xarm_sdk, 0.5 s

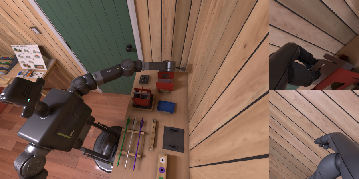R 410 -193 451, 17 98 11, 96 -19 19, 96, tips 15 -12 123, 21 106 124, 4 106 125, -13 107 122, -28 104 102. L 460 699 112, -27 6 -96, 12 -99 -10, 0, tips 15 -41 124, 24 -52 126, 5 -52 125, -10 -40 63, -21 -39 57. Base. Camera 590 -54 981, -32 47 -82, 93 33 -17
right.set_servo_cartesian([410.5, -193.3, 451.5, 60.6, -77.2, -160.9])
right.set_gripper_position(850)
right.move_thumb(14.9, -12.0, 123.1)
right.move_index(21.1, 105.6, 124.2)
right.move_middle(3.9, 106.3, 125.3)
right.move_ring(-12.5, 106.7, 121.6)
right.move_little(-28.1, 104.4, 102.2)
left.set_servo_cartesian([459.5, 699.0, 111.8, -174.1, 14.8, 8.2])
left.set_gripper_position(0)
left.move_thumb(15.1, -40.7, 124.1)
left.move_index(23.9, -52.1, 125.6)
left.move_middle(5.5, -52.4, 125.2)
left.move_ring(-9.6, -40.2, 62.9)
left.move_little(-20.9, -39.4, 56.7)
base.move(0.0, 0.0, 0.0)

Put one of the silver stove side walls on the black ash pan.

right.set_servo_cartesian([410.6, -192.9, 451.5, 60.3, -77.1, -160.6])
left.set_servo_cartesian([459.2, 699.4, 143.8, -174.1, 14.7, 8.2])
left.move_thumb(17.3, -61.6, 114.9)
left.move_index(20.4, -40.2, 120.5)
left.move_middle(5.5, -41.5, 119.2)
left.move_ring(-9.5, -40.6, 57.7)
left.move_little(-20.6, -40.9, 52.8)
base.move(0.0, -0.1, 0.0)
